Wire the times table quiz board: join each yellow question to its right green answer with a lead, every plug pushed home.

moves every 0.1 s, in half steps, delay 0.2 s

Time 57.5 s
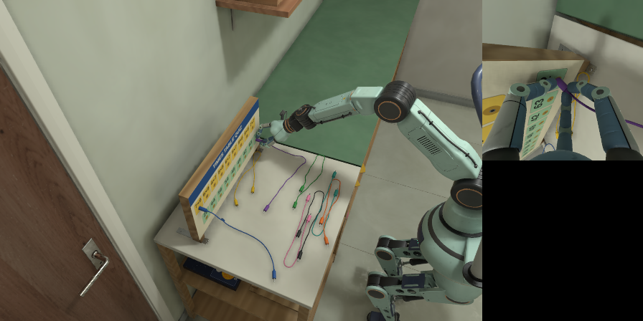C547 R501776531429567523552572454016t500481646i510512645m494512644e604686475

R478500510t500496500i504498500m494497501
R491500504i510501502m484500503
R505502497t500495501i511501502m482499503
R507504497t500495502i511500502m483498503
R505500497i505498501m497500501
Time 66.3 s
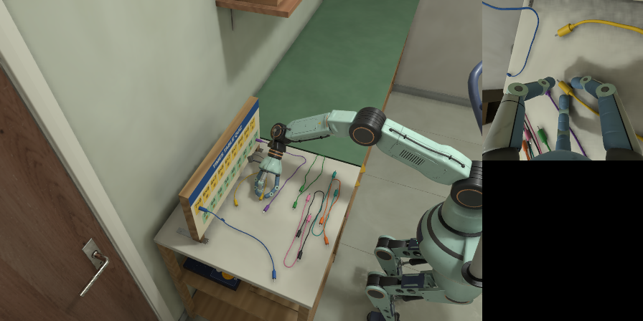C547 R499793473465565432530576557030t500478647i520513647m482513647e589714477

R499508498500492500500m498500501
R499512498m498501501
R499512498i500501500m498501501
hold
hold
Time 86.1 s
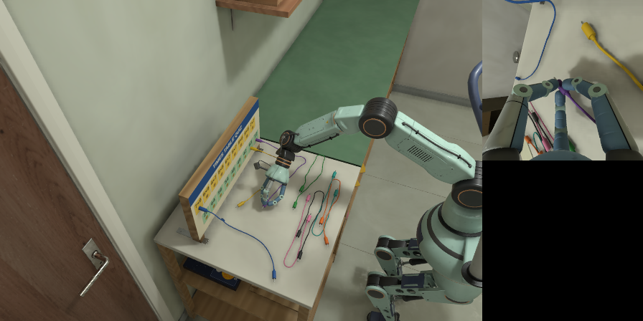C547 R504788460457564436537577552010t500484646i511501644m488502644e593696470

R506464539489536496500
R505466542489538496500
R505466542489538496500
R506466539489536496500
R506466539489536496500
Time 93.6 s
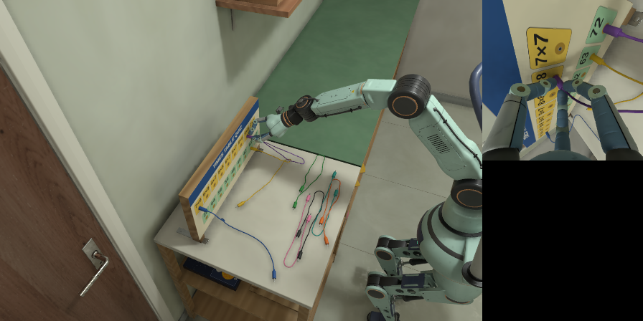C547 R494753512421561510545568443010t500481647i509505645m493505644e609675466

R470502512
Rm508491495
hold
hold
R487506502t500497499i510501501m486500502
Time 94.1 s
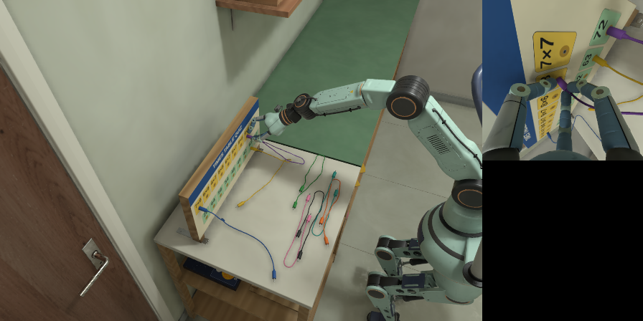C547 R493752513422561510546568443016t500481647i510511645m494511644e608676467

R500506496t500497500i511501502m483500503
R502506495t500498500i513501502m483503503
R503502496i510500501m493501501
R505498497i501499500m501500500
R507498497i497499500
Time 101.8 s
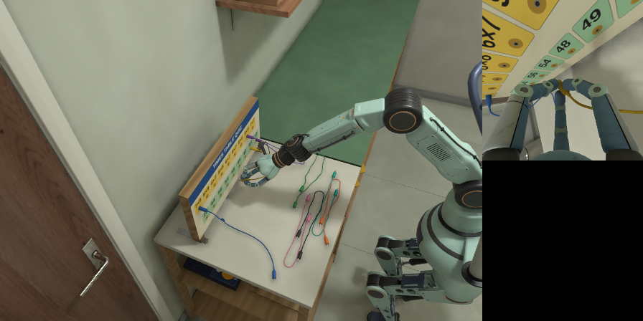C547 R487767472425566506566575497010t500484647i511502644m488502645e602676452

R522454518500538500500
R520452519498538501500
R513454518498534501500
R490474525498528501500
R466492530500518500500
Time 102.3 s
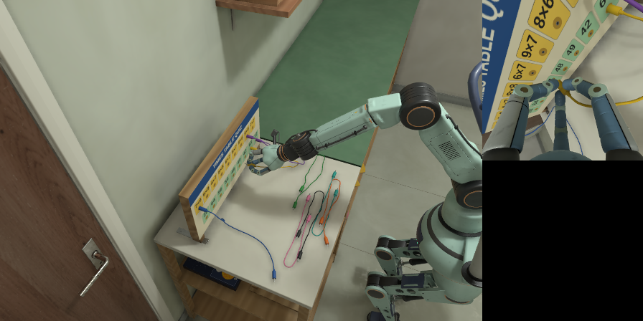C547 R493754478431565532560576474010t500484647i511502644m488502645e609668447

R461508525500510500500
R470510517
R484504508
hold
hold
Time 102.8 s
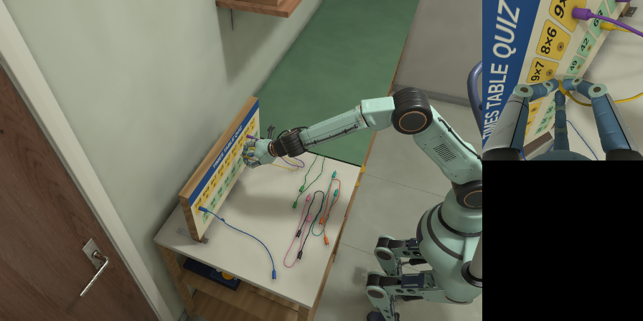C547 R487752485437566541555575464010t500484647i511502644m488502645e604673448

hold
hold
hold
hold
R494504505499492498500
R490506512499484498500
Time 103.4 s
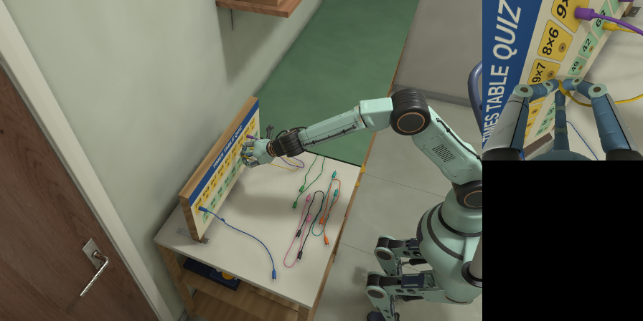C547 R486752485437565541555576465010t500484647i511502644m488502645e603674448

R490504512
R492500506
R494500501
hold
hold
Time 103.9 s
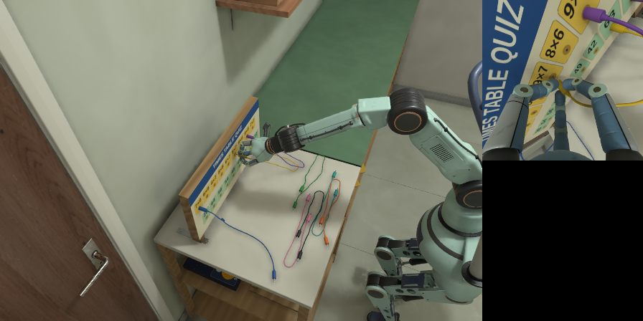C547 R484753486434566536558575468010t500484647i511502644m488502645e603675450

hold
R498500501
R496500502
R496500502
R496500502
R495498503
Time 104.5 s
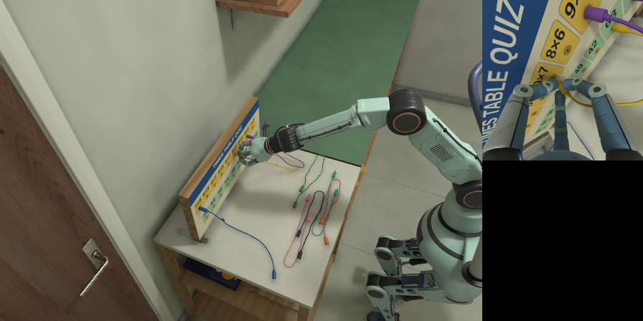C547 R483753487434566536558575468010t500484647i511502644m488502645e602675450

hold
R496500502
R496500502
R496500502
R496500502
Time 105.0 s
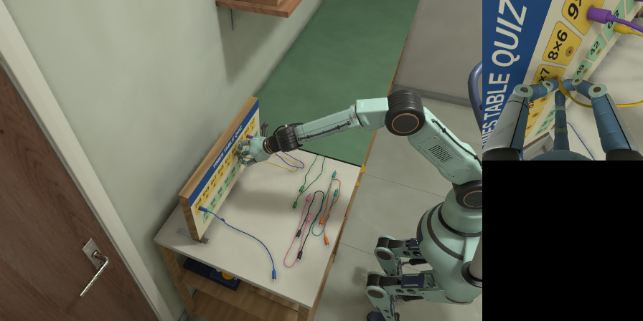C547 R482753487434566536558575468010t500485647i511502644m488502645e601676450

R496500502
hold
hold
R493500503
R489500505
R491500504
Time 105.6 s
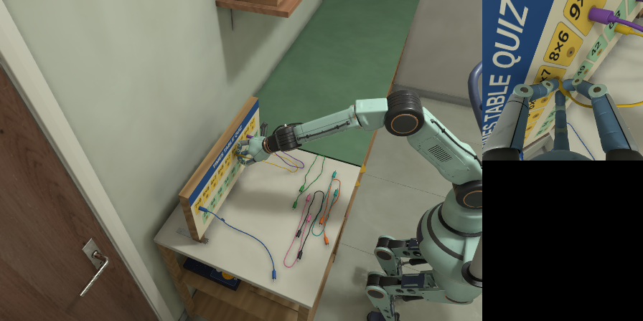C547 R482753487434566536558575468010t500485647i511502644m488502645e601677450

hold
hold
hold
Rt500496500i507504499m493504499
hold
Ri508504499m493504499
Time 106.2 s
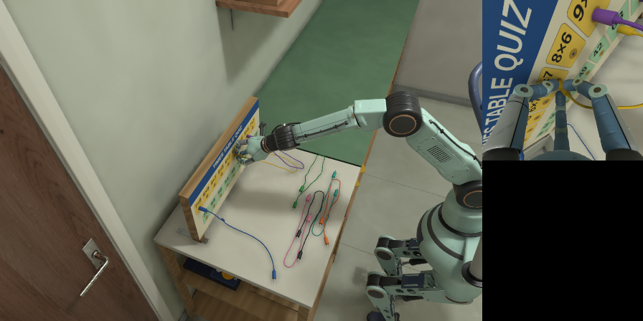C547 R481752488434566536558575468011t500484647i511503644m488503645e600678450

Rt500495501i508504500m494504500
Rt500493502i503502501m498501501
Rt500491502i500500501m501499501
Rt500490503
Rt500490503
Rt500490504
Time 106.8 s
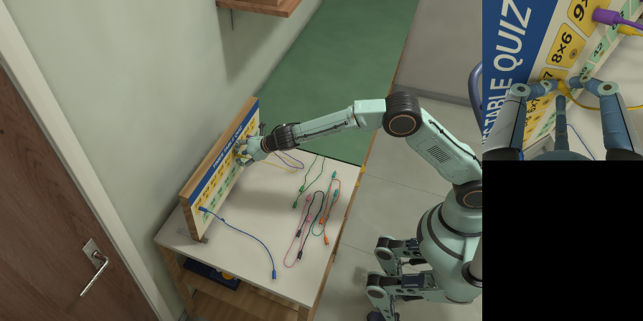C547 R481753488434566536558575468024t500482645i520508644m480507645e600678450

hold
Rt500490505
hold
R498500501t500491504
R506502495
R514502487t500491502
R512500488t500494500
Rt500502497
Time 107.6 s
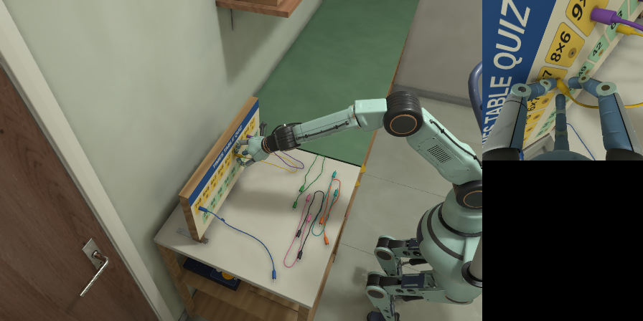C547 R481753487434566536558575468025t500479648i519508644m482506645e601677450

Rt500506497i499501501m501502501
Rt500506499i498501502
Rt500504500i491498501m509498501
Ri489496498m512496498
Ri488494496m512495496
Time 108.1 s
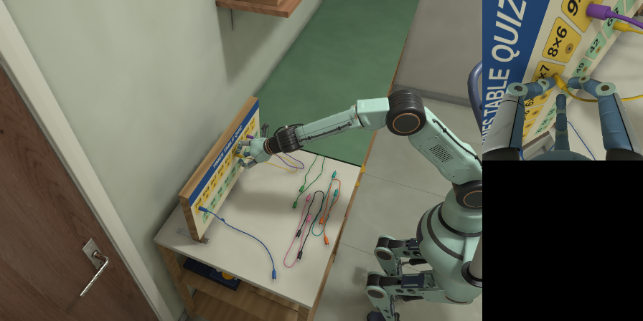C547 R483753486434566536558575468025t500479647i518509645m482508645e602676449

Ri488493495m513493494
Ri488493494m513493493
Ri487494494m514494493
hold
hold
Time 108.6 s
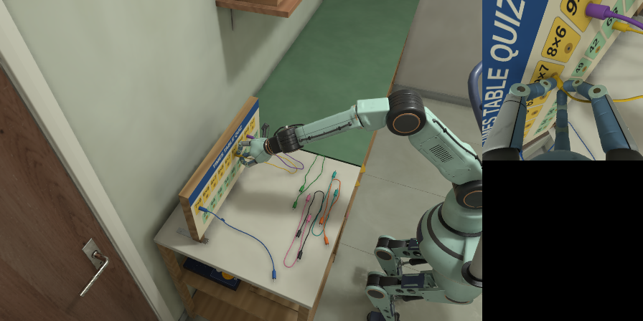C547 R483753486434566536558575468010t500481647i509504645m492503644e602676449

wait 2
R491498504
R485498510
R477498513
R473500513
R473500513
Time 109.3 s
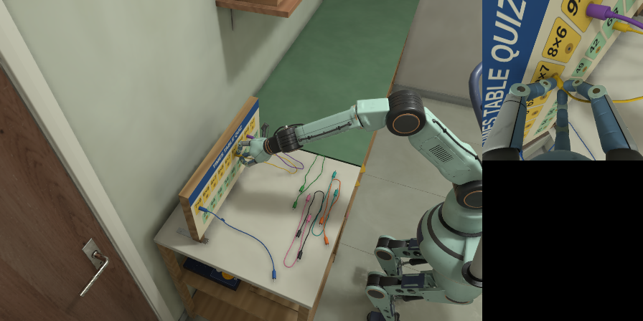C547 R483753486435566536558575468010t500481647i510505646m493504645e601676450

R469500515i488492494
R469502515
Rm508490495
hold
hold
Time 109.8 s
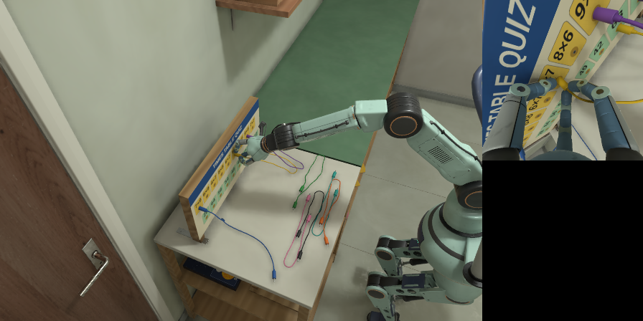C547 R481752487435567536559574468016t500481647i512512647m495511644e599678450

R491508504t500497500i508500500m486503502
R504508498t500496500i509500500m483503502
R505506497i510500500m482503503
Ri508499500m491499501
R505500497i501499500m499498500
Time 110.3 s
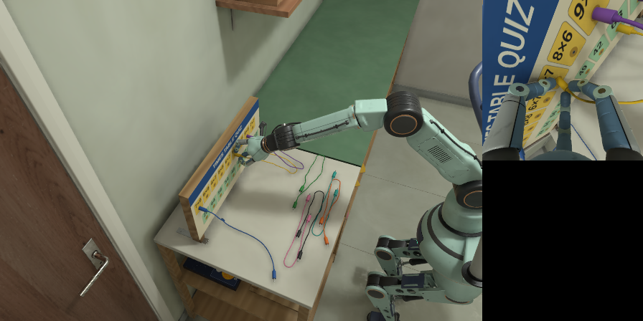C547 R481752487435566536558575468023t500479647i515512646m487512645e600677450

R505498497t500501500m503498500
R518488491t500501500i498500500m503499500
R532476484500498500500i498500500
R553466477502494499500
R565468473504490498500
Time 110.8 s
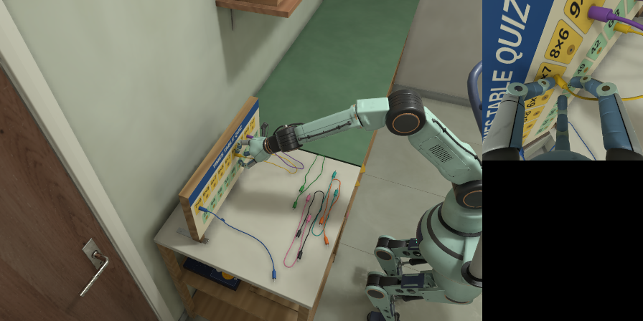C547 R483752486434566536558575468030t500478647i520511646m480511647e603675449

R562490486508480498500
R550514502510470497500
R540524509510468497500
R536522509508470498500
R534524506505474497500
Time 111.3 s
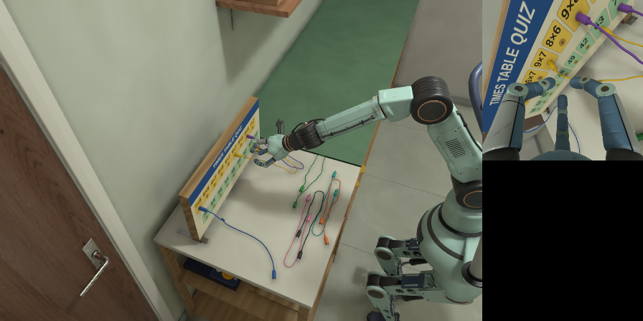C547 R498747482430565530562576482028t500478647i519511646m481511647e616664448

R529520504504480498500
R522516505504484498500
R521516506504484500500
R521516506504484500500
R527520509502478499500
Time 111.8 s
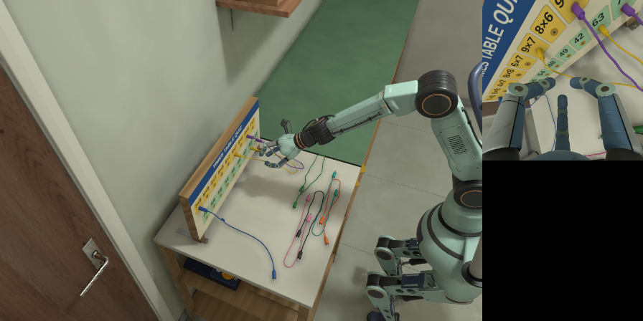C547 R506752484426565517566575500028t500478647i519511646m481511647e620662451

R538526510501468497500
R545530511501464497500
R546530513501462497500
R545532511498462496500
R546532513498462496500
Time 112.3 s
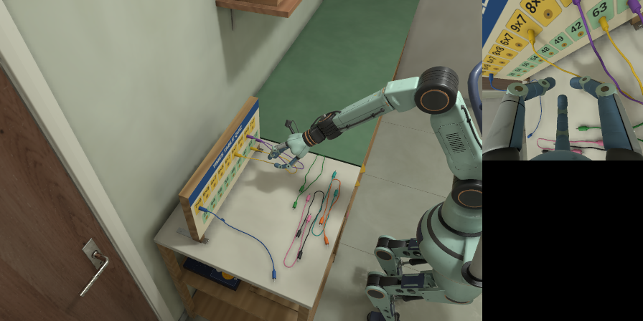C547 R515758485424565500564575519028t500478647i519511646m481511647e622662456

R545530514496462497500
R544530512494462496500
R541528511494462496500
R539526512494464496500
R539526512492464497500
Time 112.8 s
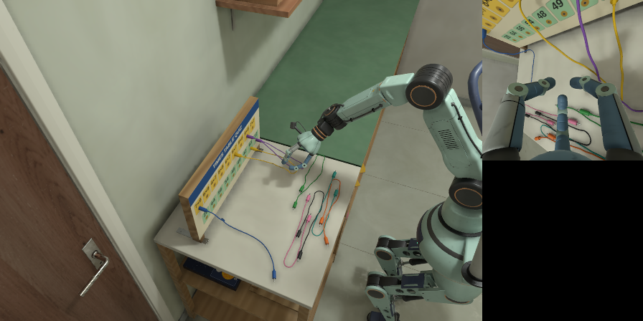C547 R527767488431567472555574539028t500478647i519511646m481511647e620666466

R539528512492462497500
R537528513491462495500
R534526510491464495500
R529532506494466496500
R521542501495472498500
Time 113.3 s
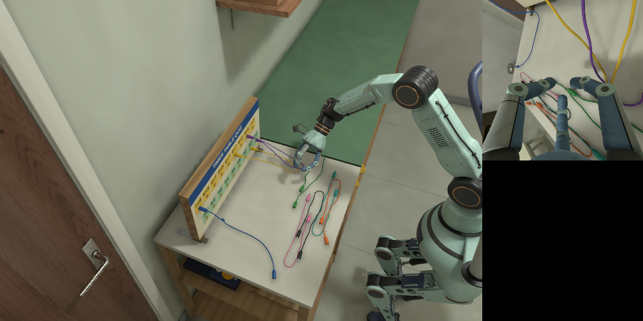C547 R538774491447566446542575551028t500478647i519511646m481511647e616675477

R509544496496484497500
R498538492
R497522493
R498508496
hold
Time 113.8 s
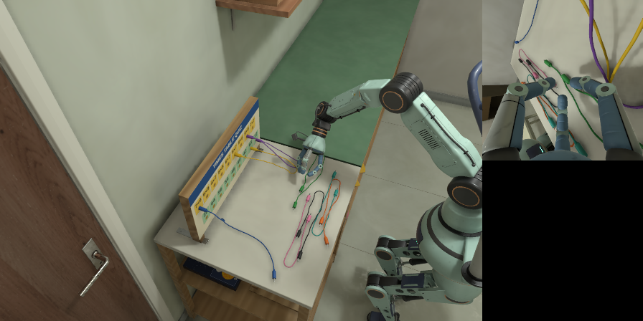C547 R543784490461564434533576555028t500478647i519511646m481511647e611686484

R500500500
hold
R501504502500498500500
R501508502
R501514502500496500500
R502516504500494500500
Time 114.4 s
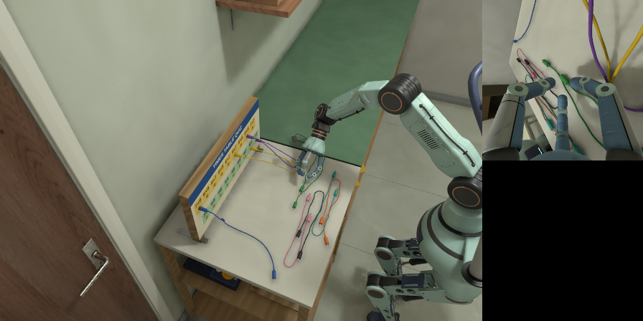C547 R543785490462564434533576556028t500478647i519511646m481511647e611686484

R502520504500494500500
R503524501500496500500
R502524499
R499522498
R503518492
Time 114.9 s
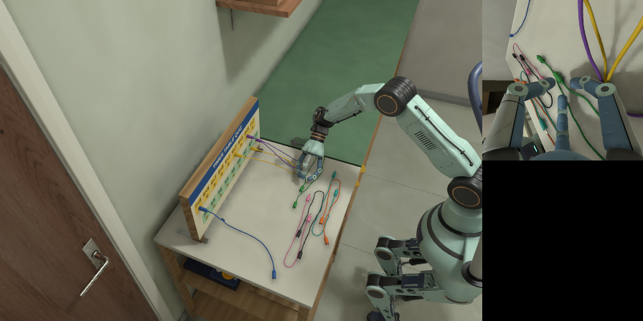C547 R544791490464564432530576557028t500478647i519511646m481511647e609690486

R508510485
R504504480
R496500478500498500500
R490500478
R488500479
